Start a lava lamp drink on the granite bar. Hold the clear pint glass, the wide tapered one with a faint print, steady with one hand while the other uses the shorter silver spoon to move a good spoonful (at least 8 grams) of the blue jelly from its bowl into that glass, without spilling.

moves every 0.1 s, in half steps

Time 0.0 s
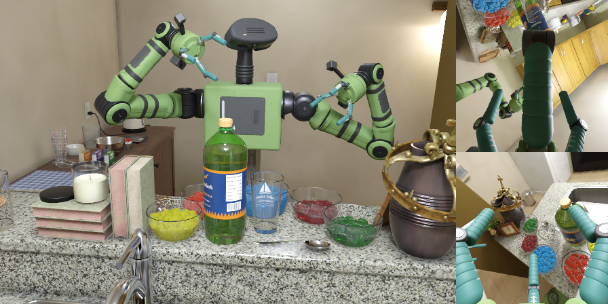C515 R493515531560529425423495436102e415553571 L576549552428540444560497420102e640589604

L500500500500500500485
R508518497499498507500 L515524495502500507500
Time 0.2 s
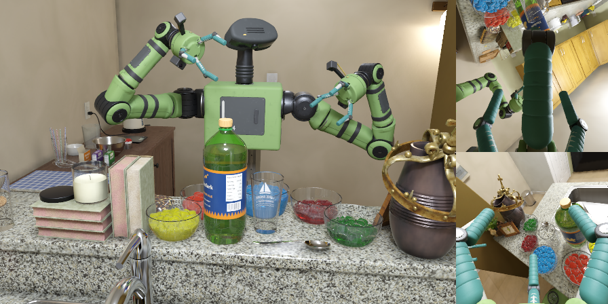C515 R493515531560529425423495436102e415553571 L576549552428540444560497420102e640589604

R519546490497496516500 L537560485503498518472
R529572485496494523500 L558590476505496528500
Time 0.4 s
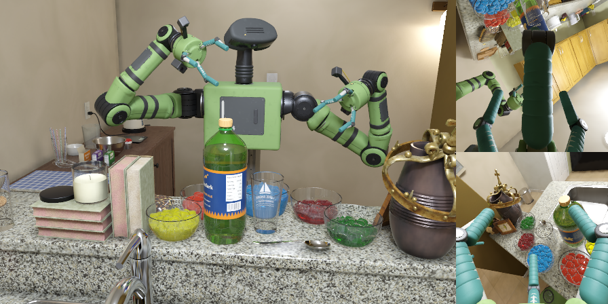C515 R495518530560530426424491436102e415554571 L579553551426538444561501420102e636596605

R534580482495494527500 L566602470504494532460
R534580482495494527500 L564604468505494534460
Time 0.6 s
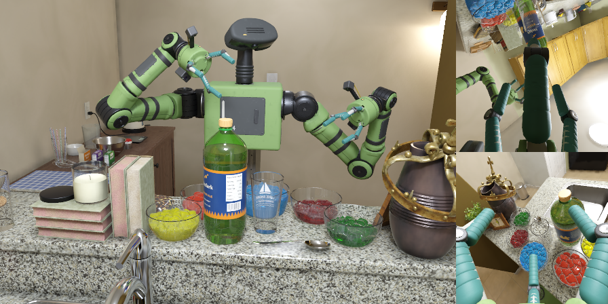C515 R499527528558535426427482434102e416556570 L587565547423528443561510422065e627609609

R532580485495494527500 L560602467504494535464
R529580485495494527500 L547586467507494535500
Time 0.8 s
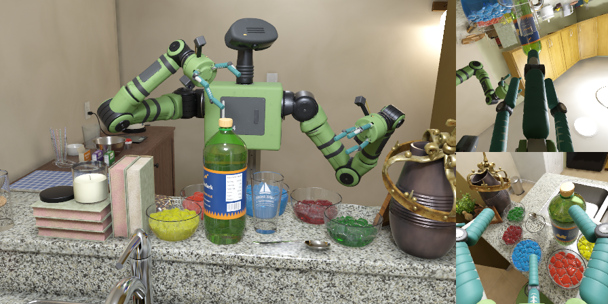C515 R501533527556538427429476433102e417558569 L591572545421522442561516423046e618618613

R530580484495494527500 L533564465508494536500
R531580482495494527500 L517538462516488530500
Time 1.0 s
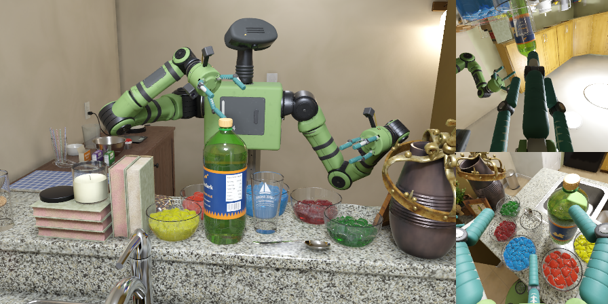C515 R504542525554543427434467432102e418561568 L595580541420512441559528425042e612622615

R533582483495494527500 L505518457525480519500
R532580485495494527500 L494502455533476508500
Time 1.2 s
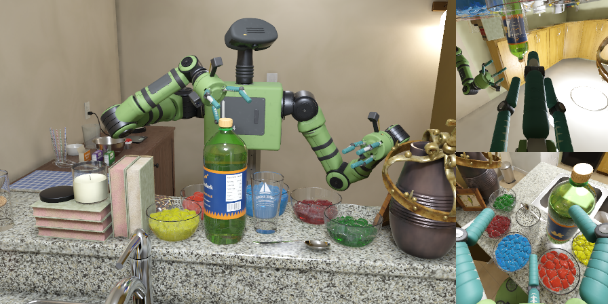C515 R507548524552545427438462432102e420563567 L595581538422511438561536429042e610623615

R532580485495494527500 L487496454537476503500
R532578485493494526500 L482494450537476503500
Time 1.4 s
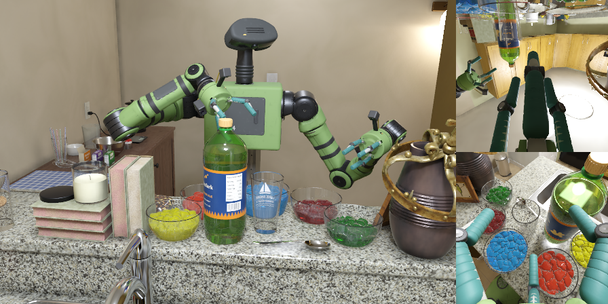C515 R511557522548549428444454431102e422565565 L594581533428520434567546442042e613621615

R530580484495494527500 L481496446537476506500
R531580482495494527500 L476494442537476506500
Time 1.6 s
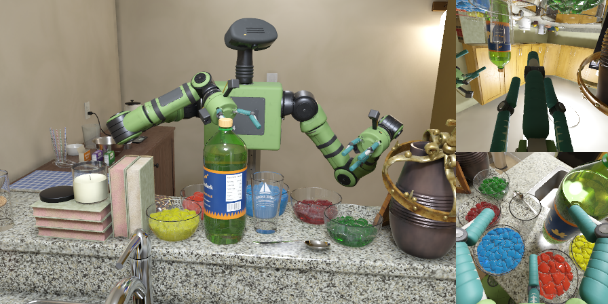C515 R513565520545552428450448431102e425567564 L592580527433527431570554453042e617618613

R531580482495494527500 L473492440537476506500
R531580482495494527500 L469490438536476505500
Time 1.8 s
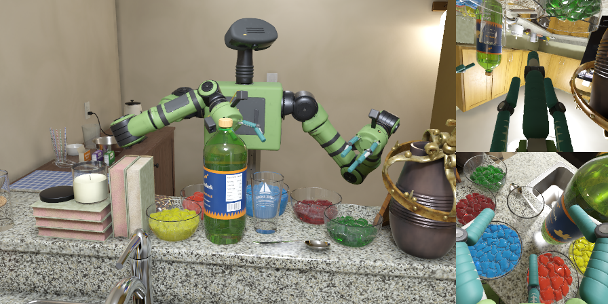C515 R517573519542554427456442431102e428569562 L589580522438534430572560465042e622614609

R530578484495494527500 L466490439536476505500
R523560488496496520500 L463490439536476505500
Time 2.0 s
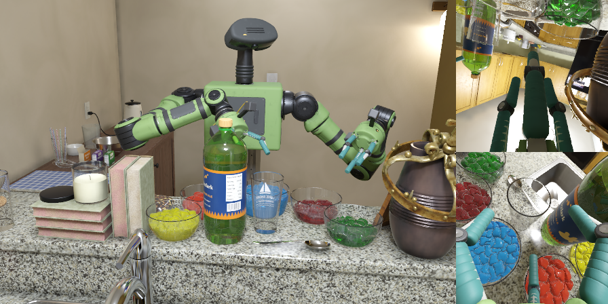C515 R519578517539556427461438431102e431571561 L587579517441540430573563475042e627609604

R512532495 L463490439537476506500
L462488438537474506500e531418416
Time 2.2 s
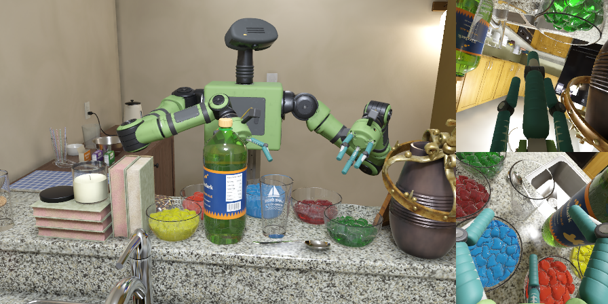C515 R520582517537557427465436432102e433572560 L582578510447549431573568492042e631601597

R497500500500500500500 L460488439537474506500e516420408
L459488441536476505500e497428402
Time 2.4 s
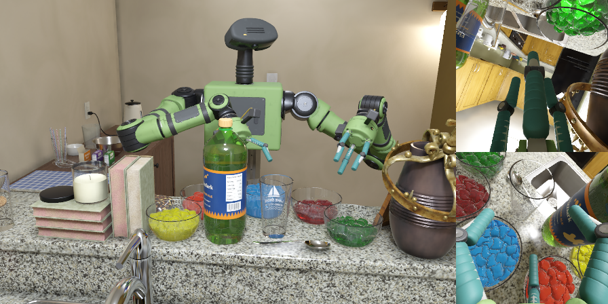C515 R520582517537557427465436432102e433572560 L579577506451555433573569503042e633594589

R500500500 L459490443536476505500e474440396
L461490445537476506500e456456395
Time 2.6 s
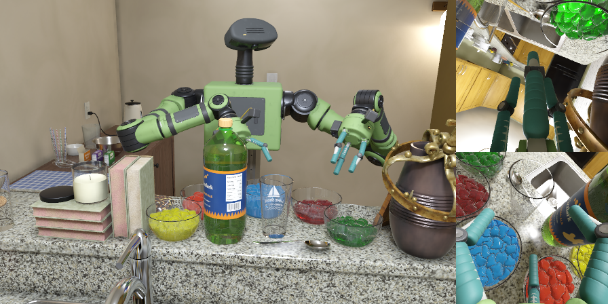C515 R520582517537557427465436432102e433572560 L575576499456564437570568520042e632588579

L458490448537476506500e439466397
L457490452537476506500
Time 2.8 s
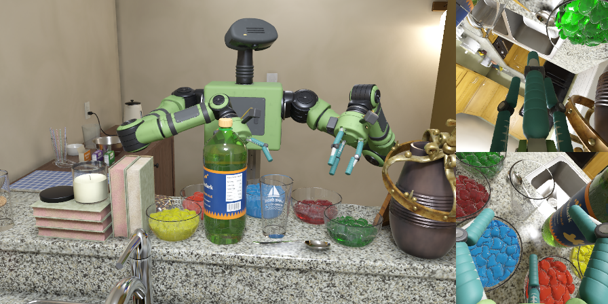C515 R520582517537557427465436432102e433572560 L571576494459570442567566534042e626585569

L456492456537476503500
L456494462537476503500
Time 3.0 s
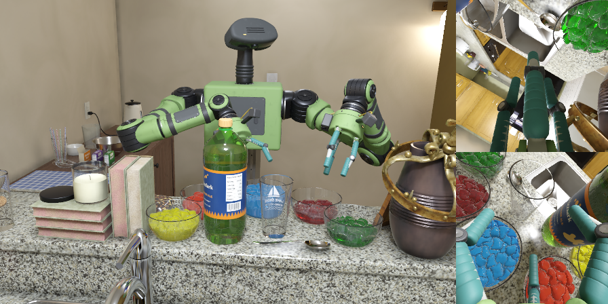C515 R520582517537557427465436432102e433572560 L568575491462575446564564544042e620582561

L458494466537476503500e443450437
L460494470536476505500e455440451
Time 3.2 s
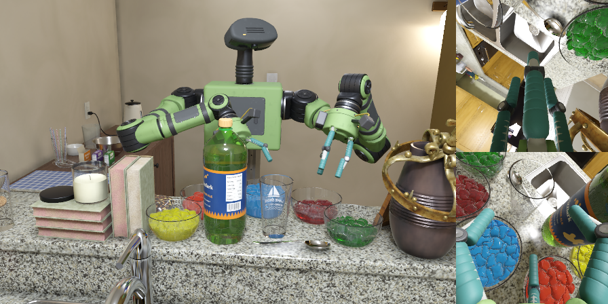C515 R520582517537557427465436432102e433572560 L563575487466582455558556559042e614577555

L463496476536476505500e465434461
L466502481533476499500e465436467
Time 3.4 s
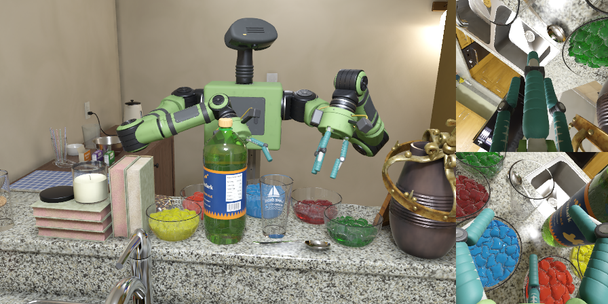C515 R520582517537557427465436432102e433572560 L560574484468587462552549570042e610571550

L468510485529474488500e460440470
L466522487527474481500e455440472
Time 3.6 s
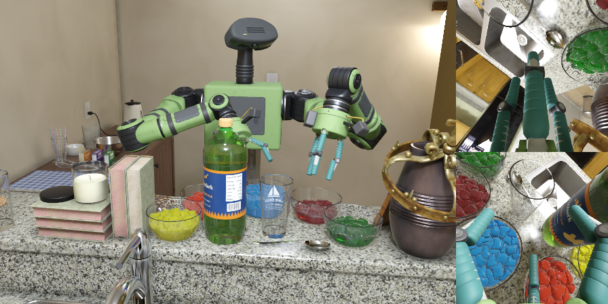C515 R520582517537557427465436432102e433572560 L557575483472590467549543576042e606565548

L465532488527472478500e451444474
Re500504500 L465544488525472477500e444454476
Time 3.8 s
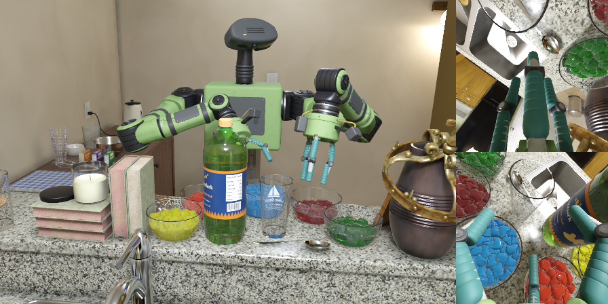C515 R520582517537557427465436432102e433573560 L554578482481595473544532584042e602560545

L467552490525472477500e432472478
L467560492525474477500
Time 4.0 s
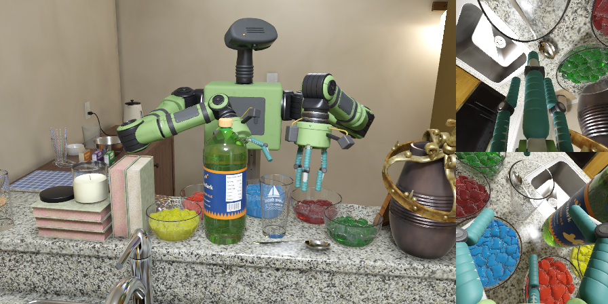C515 R520582517537557427465436432102e433573560 L550584481493598482537519591042e595556543

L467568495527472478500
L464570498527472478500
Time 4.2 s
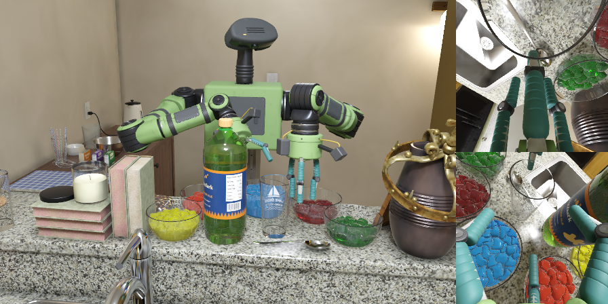C515 R520582517537557427465436432102e433573560 L547590480501600491529509595042e587556540

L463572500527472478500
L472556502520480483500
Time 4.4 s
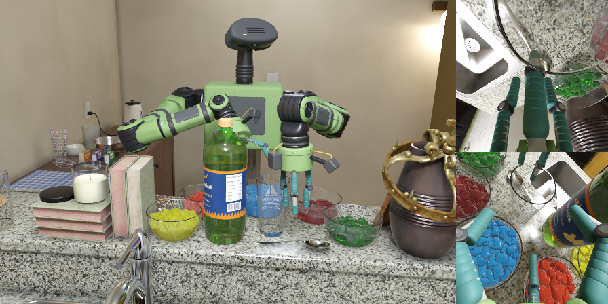C515 R521582517537557427465436432102e433573560 L544596480508600500521498598042e577555539

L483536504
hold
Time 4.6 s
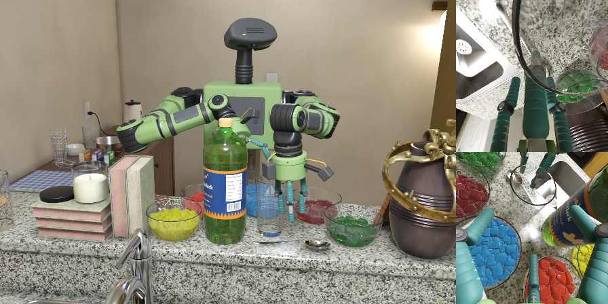C515 R520582517537557427465436432102e433573560 L542599481511599503518495598042e570556539

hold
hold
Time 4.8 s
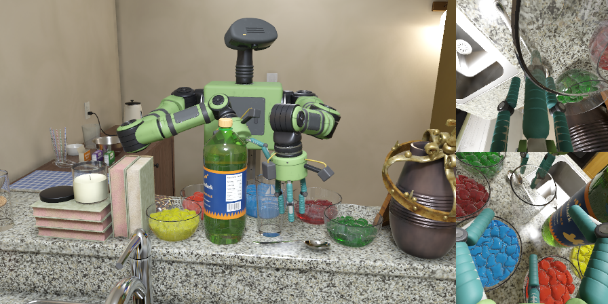C515 R520582517537557427465436432102e433573560 L543599481511599503518495598042e570556539

hold
R500504497
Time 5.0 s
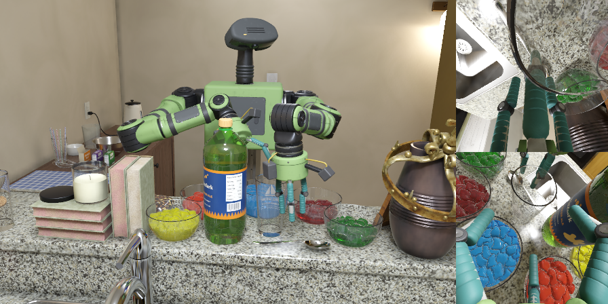C515 R520582517537557427465436432102e433573560 L543599481511599502518496598042e571556539

R503528484500496494500
R512552471499496492500
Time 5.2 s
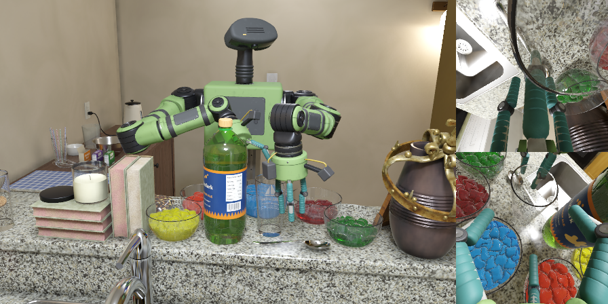C515 R521585515539556427464437431102e433574561 L543599481511599502518496598042e571556539

R513568464
R512566465497502500500
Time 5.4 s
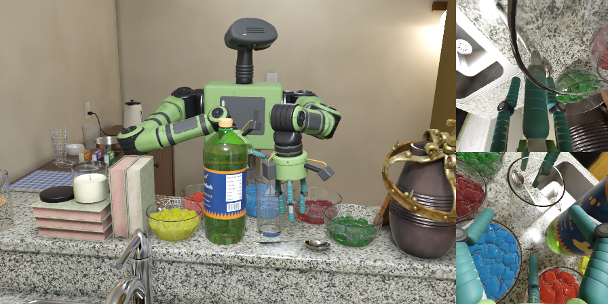C515 R522592511540556428463437431102e432578562 L543599481511599502518496598042e571556539

R508558470495506506500
R505550473494510510500
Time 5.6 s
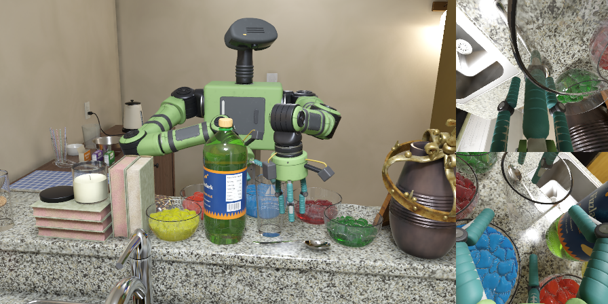C515 R523597509538555426464435433102e434582562 L543599480511599502518496598042e571556539

R505542476498510509500e522510493
R508538478
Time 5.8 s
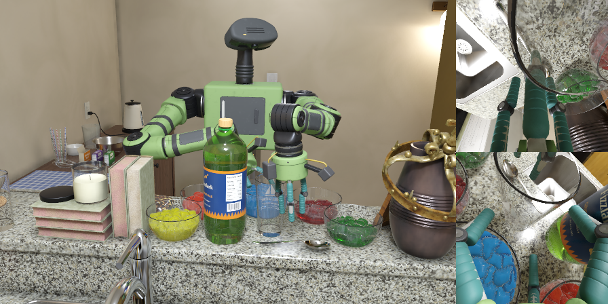C515 R524601506534556424463434435102e436583562 L543599481511599502518496598042e571556539

R510530479504502498500
R513526479507496492500
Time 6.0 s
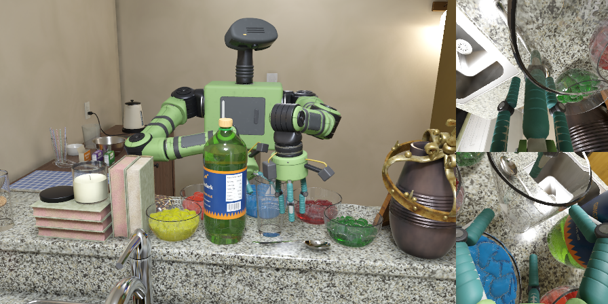C515 R525604504534557425463435434102e438584562 L543599481511599502518496598042e571556539

R518522479510492485500
R520520480510492482500
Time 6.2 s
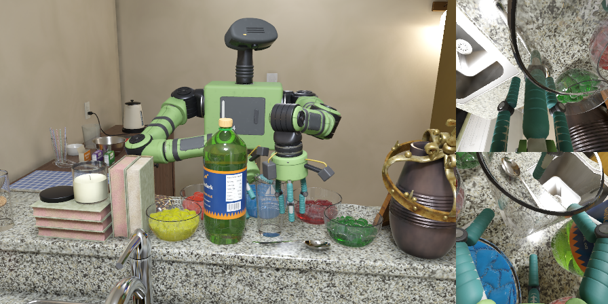C515 R526605503537557427462438432102e438585562 L543599481511599502518496598042e571556539

R513512488508494488500
R507504495
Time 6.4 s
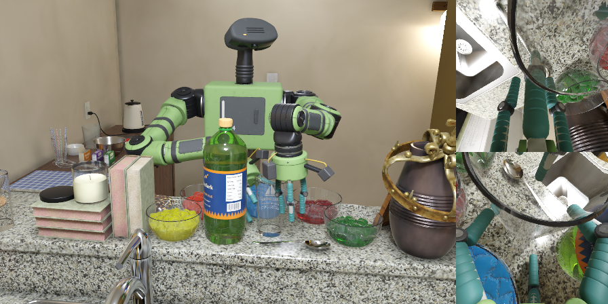C515 R528607501542558430460442429102e438586562 L543599481511599502518496598042e571556539

hold
R500498500498500499480
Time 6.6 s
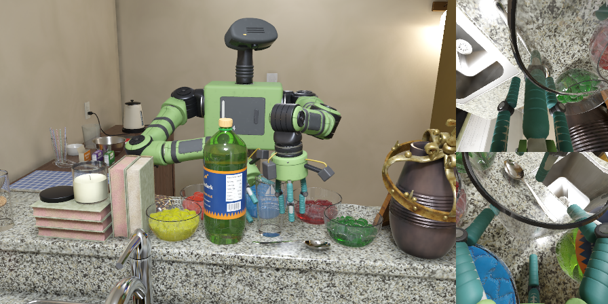C515 R528607501542558430461442429102e438586562 L543599481511599502518496598042e571556539

hold
hold
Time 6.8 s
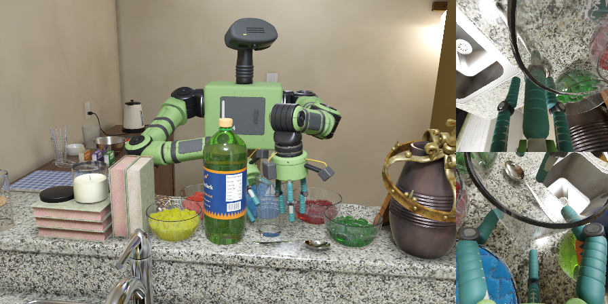C515 R528607501543557430460442429089e438586562 L543599481511599502518496598042e571556539

hold
R499500502
R493502508
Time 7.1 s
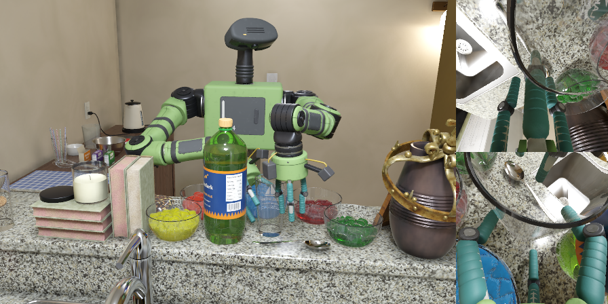C515 R528607501543557430460442429089e438586562 L543599481511599502518496598042e571556539

R490502515502500501504
R486502522
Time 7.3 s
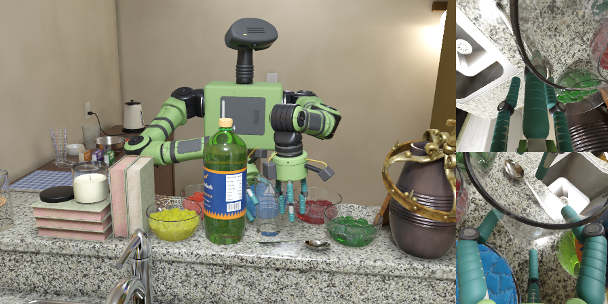C515 R527607503543557430460442429089e437586563 L543599481511599502518496598042e571556539

R487502524
R491502516
